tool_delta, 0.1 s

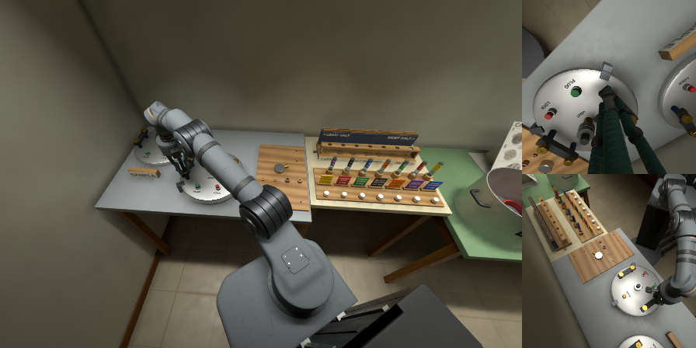R -357 721 605, 0 100 0, -100 0 2, 24. Base. Head -28 51. Camera 833, 0 78 63, 100 0 0

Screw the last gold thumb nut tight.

R501501500500500504491
